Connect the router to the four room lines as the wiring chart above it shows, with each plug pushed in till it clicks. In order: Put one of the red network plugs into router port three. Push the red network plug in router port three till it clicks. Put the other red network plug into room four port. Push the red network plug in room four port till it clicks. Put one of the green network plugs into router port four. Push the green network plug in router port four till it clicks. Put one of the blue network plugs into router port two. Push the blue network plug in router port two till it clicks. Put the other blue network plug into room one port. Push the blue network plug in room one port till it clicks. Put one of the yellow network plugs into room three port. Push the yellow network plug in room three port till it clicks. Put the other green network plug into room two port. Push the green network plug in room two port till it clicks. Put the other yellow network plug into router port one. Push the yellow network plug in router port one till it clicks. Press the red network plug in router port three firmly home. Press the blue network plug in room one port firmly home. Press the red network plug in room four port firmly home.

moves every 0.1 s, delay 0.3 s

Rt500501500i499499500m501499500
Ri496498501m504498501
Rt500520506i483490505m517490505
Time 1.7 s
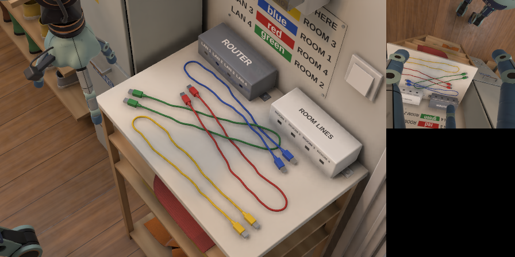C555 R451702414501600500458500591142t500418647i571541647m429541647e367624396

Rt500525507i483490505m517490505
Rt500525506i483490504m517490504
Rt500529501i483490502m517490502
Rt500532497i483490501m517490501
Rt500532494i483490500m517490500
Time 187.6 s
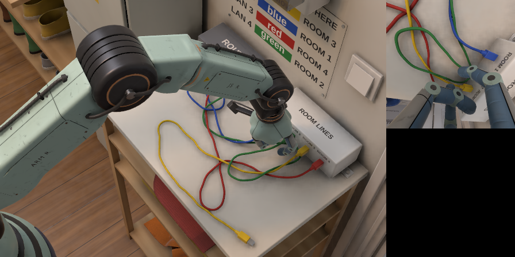C555 R546772426516598509586482547033t500528602i520511646m480511647e473664390

R484502465500528494500
R485502465499529494500
R485503465498530494500
R485503466498529494500
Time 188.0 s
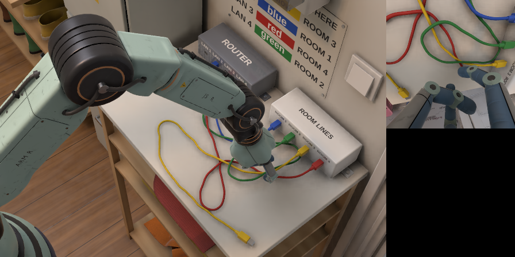C555 R538772408528596501596472502033t500528602i520511646m480511647e464651383

R486502466497529494500
R487502466497528494500
R489502469497524495500
R491502475497516497500
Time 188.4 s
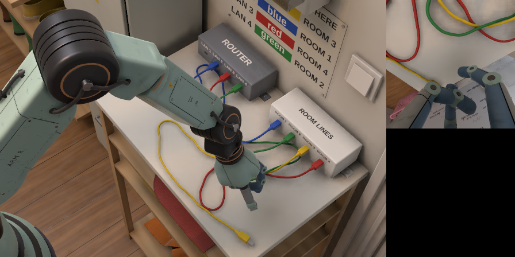C555 R532773393534593486586463463033t500528602i520511646m480511647e460647381

R493502482498509499500
R497501492
hold
hold
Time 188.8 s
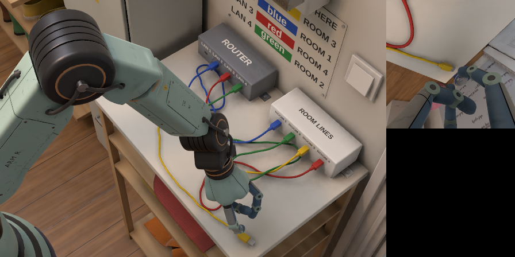C555 R528774382533591475572458445033t500528602i520511646m480511647e460647380

R500510500
R500519500500501500500
R500522500
R500521500500501499500
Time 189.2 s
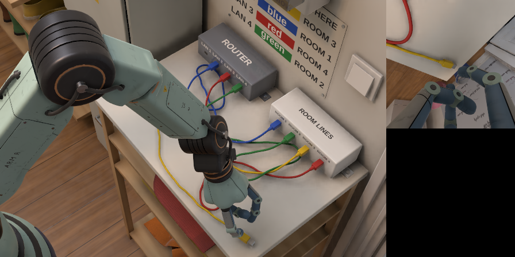C555 R527776381533591474571458444033t500528602i520511646m480511647e461647380

R500516500
R500512500
R500506500500500500500
hold
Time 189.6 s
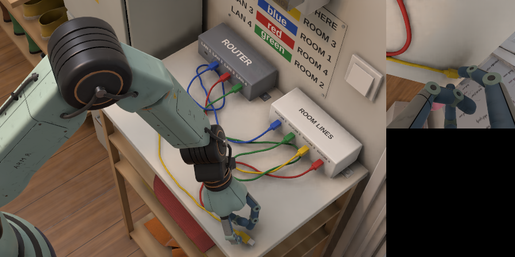C555 R527784381533591473570458443033t500528602i520511646m480511647e465652382

hold
hold
Ri493496501m508496501
Ri491495499m509495499
Ri491495499m510495498
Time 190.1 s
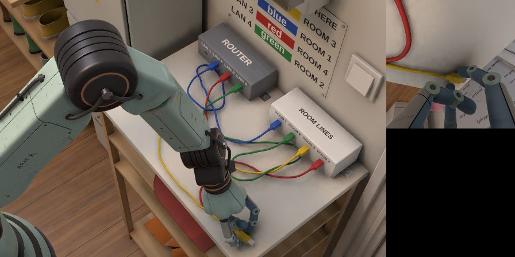C555 R527786381533591473570457443033t500528602i520511646m480511647e467654382

Ri489494497m512493496
Ri488495496m512494495
Ri487495495m512495495
Ri488497495m512497495
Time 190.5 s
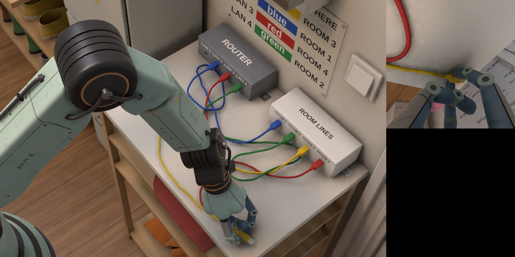C555 R527786381533591473570457443024t500528602i514507647m486507647e467654382

hold
hold
R500488501500497501500
R501475503501494501500
R500471508502487502500
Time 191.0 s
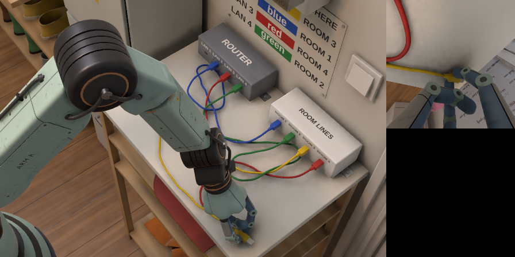C555 R527786381533590473570457443022t500528602i513505647m487505647e467653382

R499477513502481504500
R498485517502478506500
R497492518503477507500
R496496519503477507500
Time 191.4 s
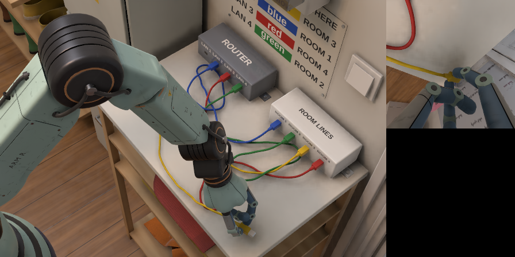C555 R527777383534591478576459450021t500528602i513505647m487504647e462648380

R494498518502477506500
R494499518501477504500
R494499518501477503500
R494500518500476502500
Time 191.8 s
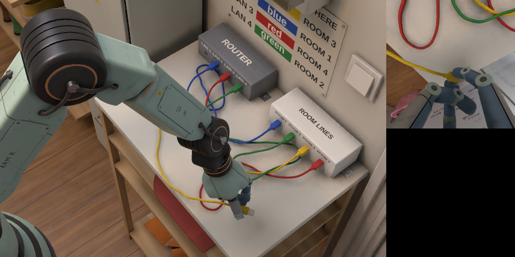C555 R526773391531595492592468477021t500528602i513505647m487504647e458644378

R495500518500477501500
R495500518500477500500
R495499518501477500500
R495499519501476501500
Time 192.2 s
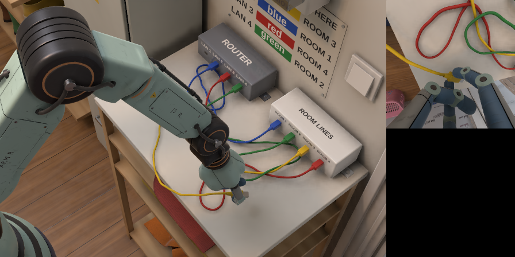C555 R523772399528596502596472510021t500528602i513505647m487504647e457644378

R495500520500477500500
R493500524500477500500
R491500531500478500500
R487500540501484500500
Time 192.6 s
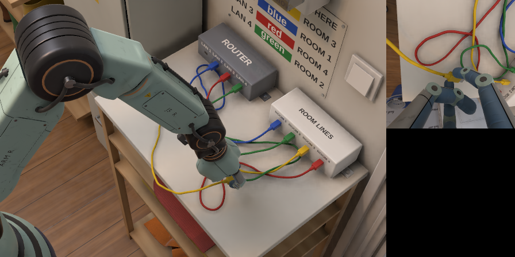C555 R521772408524596513585473545021t500528602i513505647m487504647e456644380

R483500547501490501500
R481500550500492500500
R481501551500493500500
R481501550500494500500
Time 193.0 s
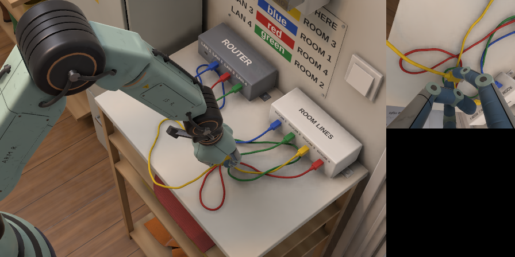C555 R516772423520596519569472566021t500528602i513505647m487504647e455645386

R481501550501494500500
R481500550501494500500
R481500550501494500500
R481501550501494500500
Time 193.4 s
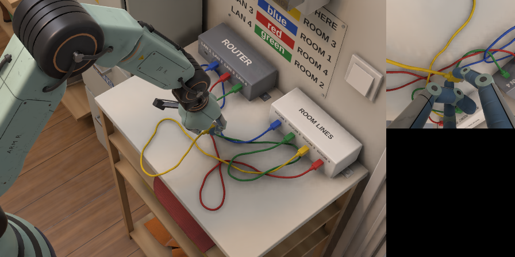C555 R508773446518596520562473574021t500528602i513505647m487504647e453648396

R481501550502494499500
R481501549503495498500
R481502550505497498500
R481503550506505497500
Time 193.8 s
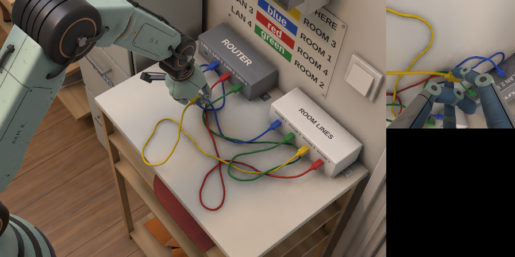C555 R500773465517596522556472578021t500528602i513504647m487504647e451652404

R484505549506513495500
R495509542506518495500
R507513533505519496500
R514514521503515497500
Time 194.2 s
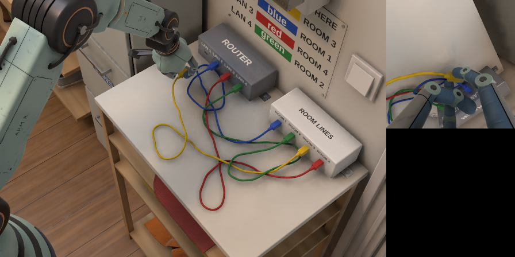C555 R492773487520594528554466577021t500528602i513504647m487504647e447657414

R516511510502509498500
R511506503501505499500
R504502500
hold
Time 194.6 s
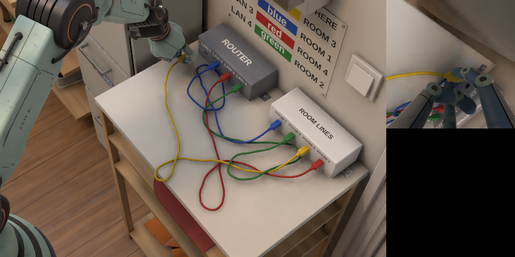C555 R493778502532591527569459559021t500528602i513504647m487504647e445667424

hold
R505499500500501500500
R510498499500502500500
R511497499500502500500
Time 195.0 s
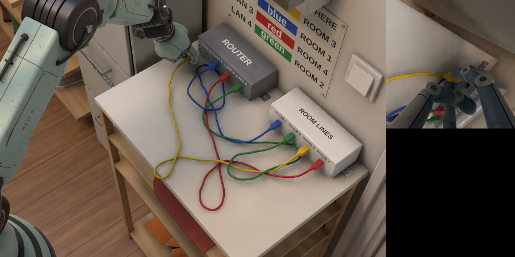C555 R496780503533591526571458556021t500528602i513504647m487504647e446669425

R510497500
R507498501500501500500
R505500502
R504500502
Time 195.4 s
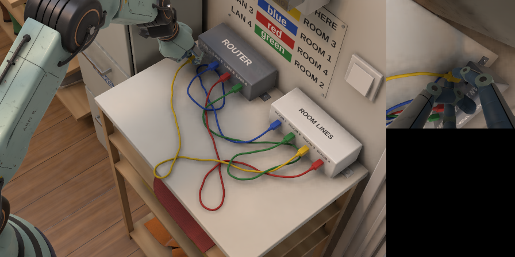C555 R500779502534591525572458554021t500528602i513504647m487504647e447670425

R503500502
R503500502
R503500503
R504500503
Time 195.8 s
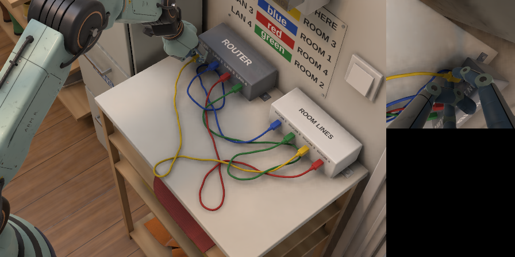C555 R502779503534591525573458554021t500528602i513504647m487504647e448672425

R505499504
R505500504
R505501504
R505501504
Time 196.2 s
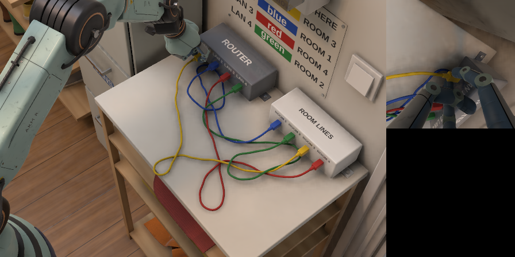C555 R503779504534591525573458554021t500528602i513503647m487503647e448673426

hold
R499500500
R497500498
hold
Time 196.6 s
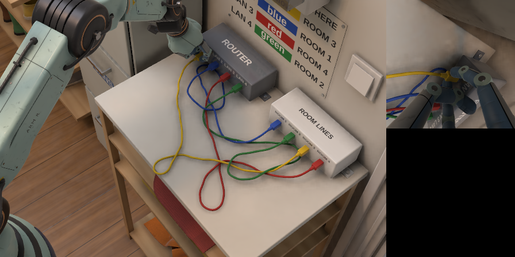C555 R505779505534591525573458554020t500528602i513500646m487500646e449674426

hold
hold
Ri507504500m493504500
Rt500500498i507504499m493504499
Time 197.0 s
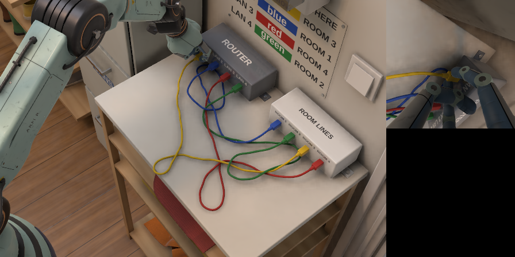C555 R504778505534591525573458554021t500528602i513502647m487502647e449673426

Ri507504499m493504499
Ri506503500m494503500
Ri502502501m498502501
Ri499502501m501502501
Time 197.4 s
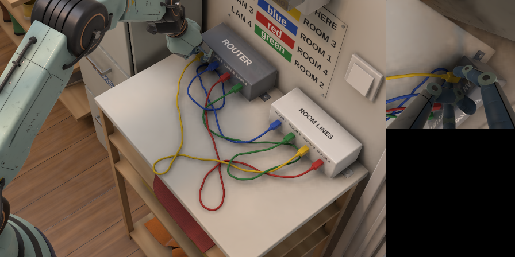C555 R504778505534591525573458554028t500528601i518505646m482505646e449673426

Ri497502500m503502500
Rt500500501i498502500m502502500
Rt500500502
Ri499501500m501501500
hold
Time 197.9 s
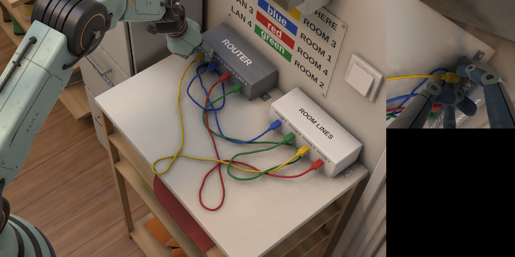C555 R504778505534591525573458554031t500528600i519509647m481509647e449673426

hold
R498500498496500504500
R497500496493499509500
R497500495492499511500
R497500496492499511500
R496500496492498511500
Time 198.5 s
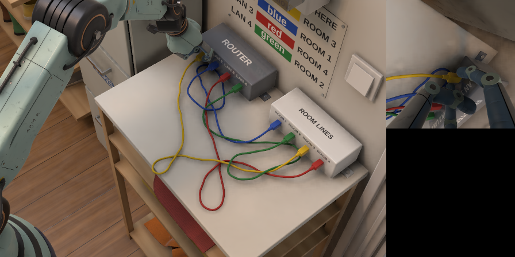C555 R503779504530593522574463555031t500528602i518510647m482510647e449674426

R496500496493498510500
R498500497496499506500
hold
hold
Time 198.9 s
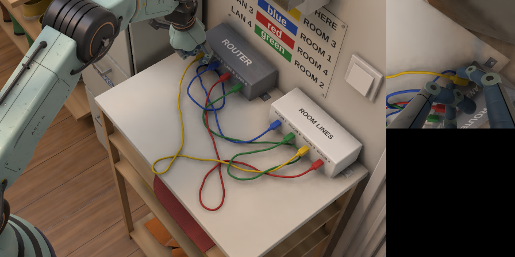C555 R501779501513599510578484561031t500528602i518510647m482510647e452681428

hold
Ri493496501m507496501
hold
Ri493496500m507496500
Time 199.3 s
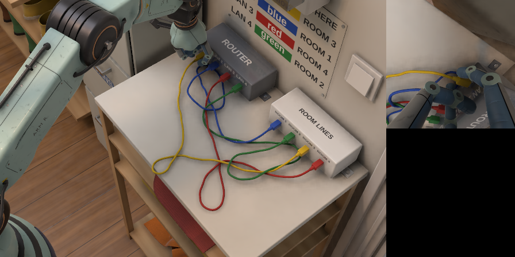C555 R501779501511599509578486561031t500528602i518510647m482510647e453682428

Ri493496499m507496499
hold
Rm505498499
Ri494497498m507497497
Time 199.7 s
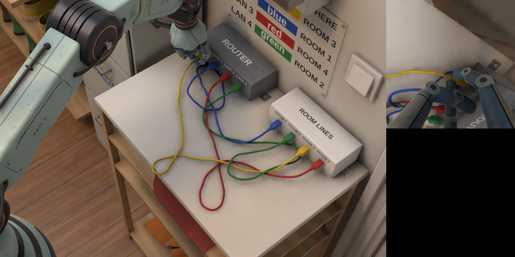C555 R501779501511599509578486561019t500528602i511506647m489506648e453682428

Ri492497497m509496496
Rt500500499i490496495m511495494
Ri488496494m512495493
Ri487496493m513495492
Rt500500501i486496492m514495492
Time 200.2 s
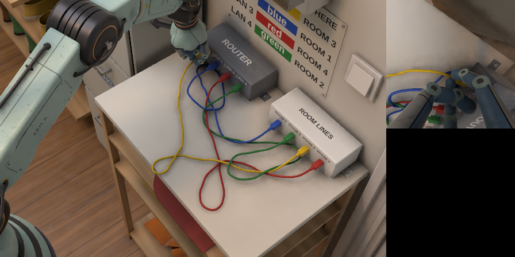C555 R501779501511599509578486561016t500528602i509504648m491504648e453682428

hold
R500500501
R501500503
R502500504
R503500505
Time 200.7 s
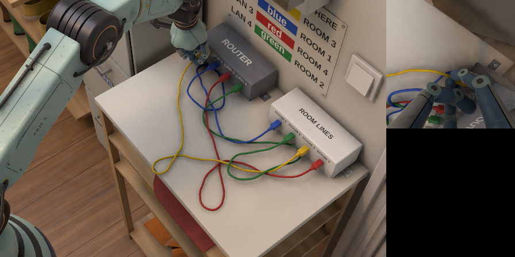C555 R501779501511599509578486561015t500528602i508504647m492504647e453682428

R504500505
R506500506t500500499i498505501m502506501
R507500506i497511502m503511502
R507500505i497513502m502514502
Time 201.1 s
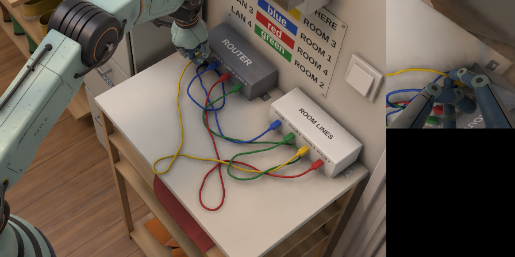C555 R502779503511599509578486561014t500528602i508499646m492499646e453685429

R507500505t500500501i498514502m501515502
R507500505i499514502m500515502
Ri498514502m501515502
hold
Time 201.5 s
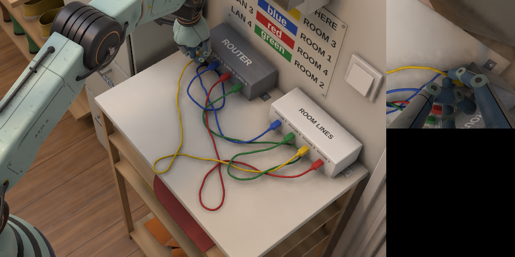C555 R503779504511599508578487561015t500528601i509499646m491498646e454687430

hold
R501501500
R497501497
R497501497
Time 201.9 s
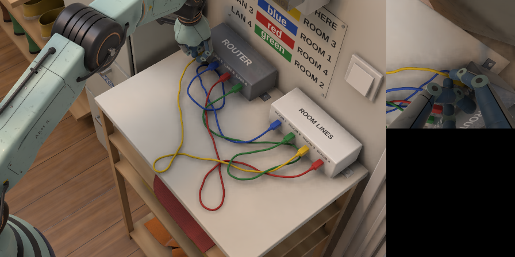C555 R503778504511599508578487561015t500528603i508501647m490501646e454688430

hold
Ri497493497m505493498
Ri496488495m508489496
Ri508500499m497499499
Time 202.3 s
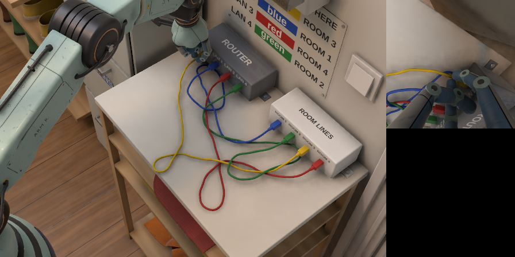C555 R502778503511599509578486561020t500528602i508508648m490508648e453684429

Ri506506500m494506500
Rt500500498i502513500m496510500
Rt500499497i506511502m496511499
Rm496513500
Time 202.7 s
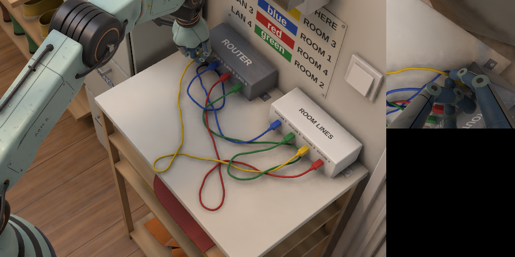C555 R502779503511599509578486561015t500528603i509502646m491503647e453684429

Ri508507504m494514501
R501500501i502501502m492512503
Rt500500501i500498500m496500502
Rt500501502i499495498m499492500
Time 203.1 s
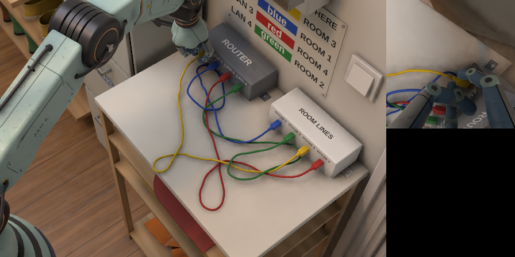C555 R502779503511599509578486561030t500528600i516515648m485513646e453684429

Rt500501502i500496497m501490498
Rt500501502i501497498m501493498
hold
Rm500498499
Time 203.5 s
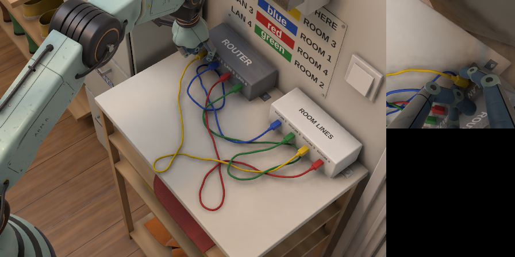C555 R502779503511599509578486561037t500528601i518514649m479519649e453684429

R499498499m500499500
R495489496501500498500
R490479493503500495500
R486470489506500493500
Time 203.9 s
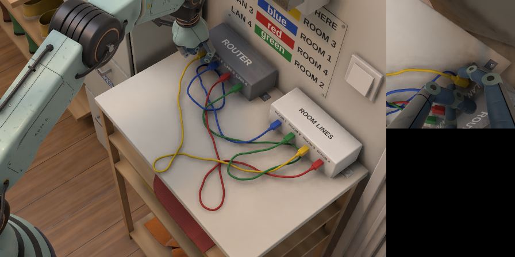C555 R502778503511599509578486561034t500529603i519512647m480512647e453684429

R485468487506500493500
R490479491504500495500
hold
hold
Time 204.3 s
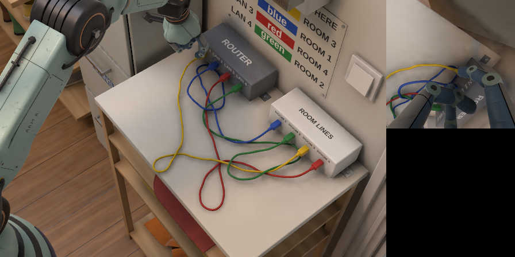C555 R498769500519597515576476560034t500529603i519512647m480512647e449671424

R500500501
R498497498t500488520i499499500m501499500
R492489487501500499500t500455540i510505500m491505500
R485480476502500497500t500434539i520511500m481511500
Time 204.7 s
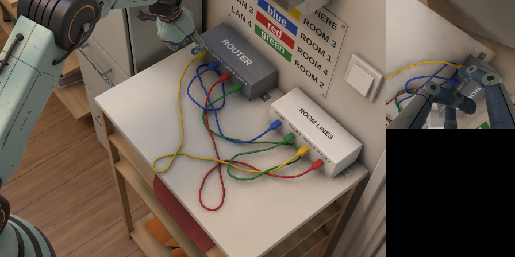C555 R496765498522596517575472560034t500529603i519512647m480512647e446664421

R480474470502500496500t500436523i529517499m471516499
R479474469502500497500t500454506i523514499m477513499
R479474470503500497500t500475500i514508499
R479474470503500496500t500488500
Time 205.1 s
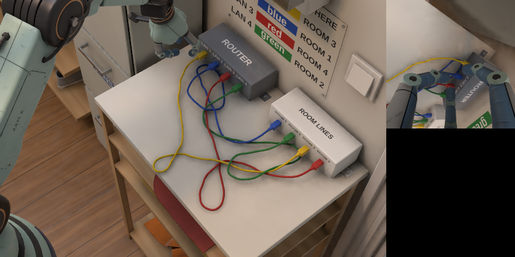C555 R492759491525595519574469559047t500478644i531518647m469518647e443656416

R481476471502501496500
R482478472502501497500
R485480477501500498500
R488485482500500499500
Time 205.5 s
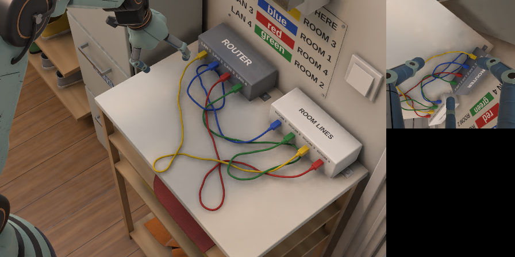C555 R482747477531592524572461557099t500442647i550529646m451528646e432639398

R493492490
R498497497500500500500
hold
hold
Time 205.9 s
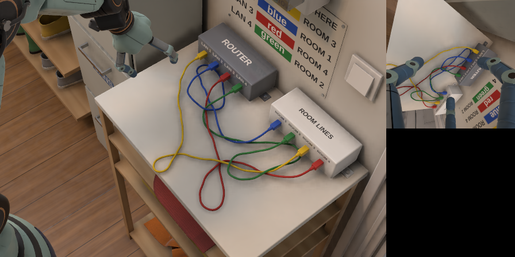C555 R476740469533591526571458556099t500442647i550529646m450528646e427633389

Rt500513500i491495500m509495500
Rt500520501i487493501m512493501
Rt500515502i488493501m512494501
Rt500524496i489494501m510494501
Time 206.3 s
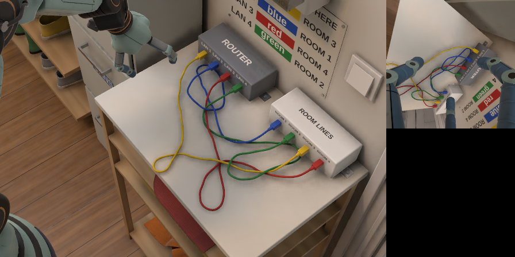C555 R476740469533591526571458556099t500443647i550529646m451528646e427633388

Rt500529490i489494501m510494501
Rt500528488i489494500m510494500
Rt500524487i489493499m511494499
Rt500519489i490494499m511494499
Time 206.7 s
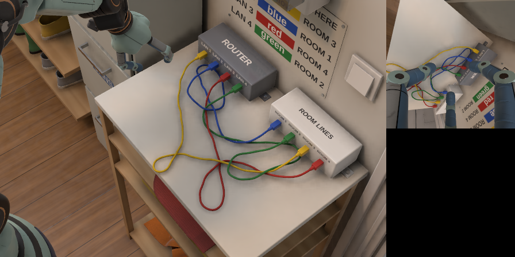C555 R476740469533591526571458556053t500475644i534520648m466520647e427633389

Rt500516490
Rt500515491
Rt500513491
Rt500513491m501499500
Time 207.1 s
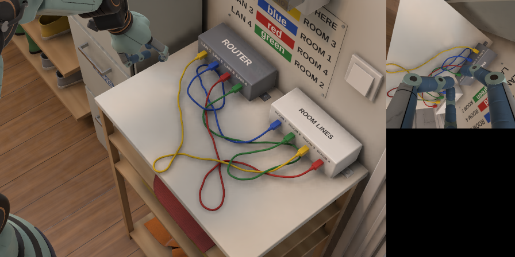C555 R476740469533591526571458556020t500501631i523513647m477514647e427633389

R502502501t500513484
R510509504t500512485
R520517507t500507490
R528523510498500503500t500503493
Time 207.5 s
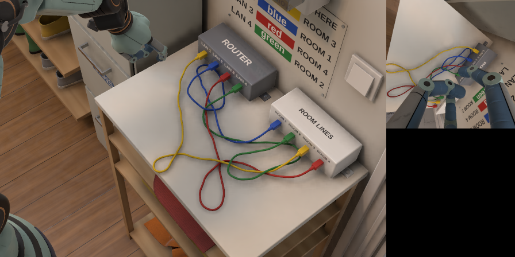C555 R477740469533591526571458556027t500518619i520512647m480512647e427633389

R533527512496500505500
R536529513495500507500t500500496
R535529513494500507500t500500496
R535529513494500507500t500500496
